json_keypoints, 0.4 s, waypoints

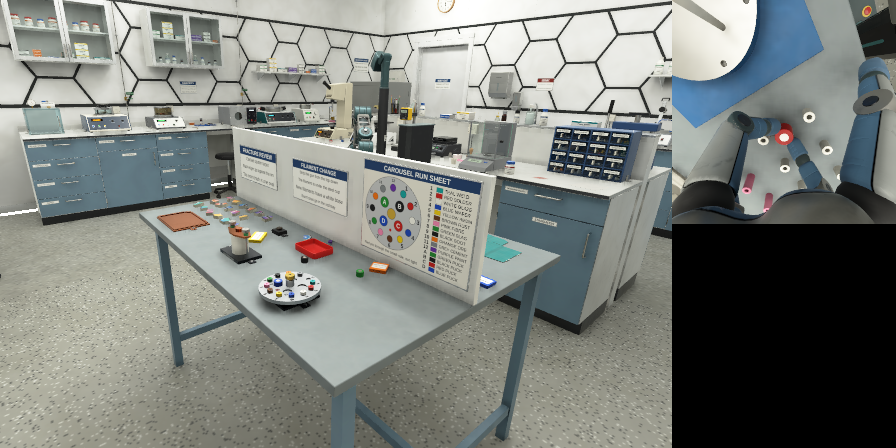R -179 390 873, 0 0 -100, -96 -27 0, 20, tips 0 -19 157, 117 0 144, 0 19 157, -117 0 144. Base. Camera -1579 1695 1407, 73 -59 -33, -62 -78 2
{"arm": {"points": [-179.7, 390.1, 992.8, -160.3, 395.5, 872.9, -198.5, 384.7, 872.8], "thumb": [0.0, -19.2, 156.9], "index": [116.8, 0.0, 143.7], "middle": [0.0, 19.5, 156.7], "ring": [-117.0, 0.0, 144.3]}, "base": [0.0, 0.0, 0.000]}

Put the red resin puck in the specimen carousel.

{"arm": {"points": [-168.4, 387.0, 1068.4, -156.4, 389.7, 948.4, -180.6, 384.6, 948.4], "thumb": [0.0, -12.9, 153.8], "index": [116.3, 0.0, 144.1], "middle": [0.0, 8.0, 151.1], "ring": [-116.9, 0.0, 144.4]}, "base": [0.0, 0.0, -0.001]}
